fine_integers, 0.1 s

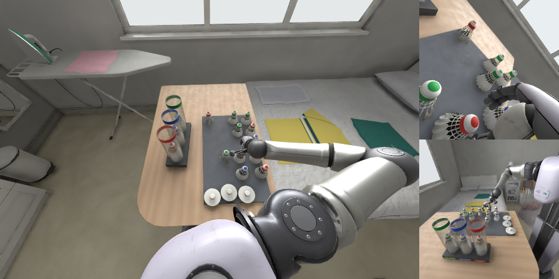R 373 -304 116, 0 0 -100, 90 -43 0, 50, tips 13 8 105, 20 71 105, 5 71 105, -9 34 55. Base. Head -21 57. Camera 115 -27 735, 50 -19 -84, -36 -93 0
37295,-30368,11609,-26575,-16731,-78,5013,1292,804,10452,1975,7064,10536,534,7092,10523,-860,3386,5524,0,0,0,-3630,10025

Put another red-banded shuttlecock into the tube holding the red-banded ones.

37230,-30331,10655,-26571,-16738,-84,4530,1292,1304,10452,1975,6664,10536,534,6692,10523,-859,3386,5484,-25,-16,-1,-3623,10023
